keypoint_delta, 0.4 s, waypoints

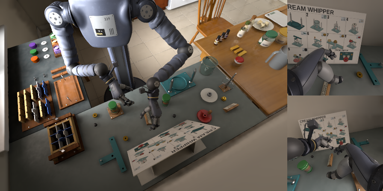R -100 735 427, 71 71 4, 5 0 -100, 74, tips 15 2 125, 24 91 125, 6 92 125, -10 40 66, -22 39 60. L -14 794 286, -51 74 -44, -65 0 76, 72, tips 15 -3 124, 23 -90 125, 7 -90 125, -10 -40 66, -21 -39 59. Base. Camera 1655, -3 86 50, 100 4 0

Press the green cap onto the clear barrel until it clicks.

R506499501501500496500501505t500500500i500501500m500500500r500500500l501500500 L500500500497501505502501497t500500500i500501500m499501500r500500500l500500500 B500500499
